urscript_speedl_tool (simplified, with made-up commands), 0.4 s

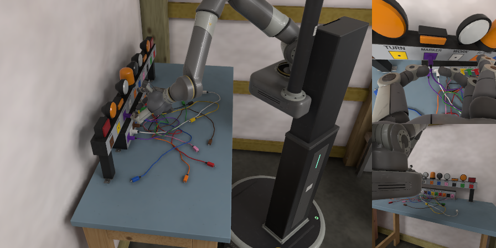R -204 737 1075, -77 57 28, 24 -16 96, 19, tips 0 -22 158, 30 106 171, 0 19 160, -30 107 171. Base. Camera 1778, 0 60 80, 100 0 0

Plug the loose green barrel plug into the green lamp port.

speedl(in_tool([-0.075, 0.143, -0.038, -0.41, -0.44, 0.47]), a=5)
rq_move(222)
set_thumb([0.000, 0.000, 0.000])
set_index([0.000, 0.027, -0.019])
set_middle([0.000, 0.000, 0.000])
set_ring([0.000, 0.019, -0.017])
set_base([0.000, 0.000, 0.002])
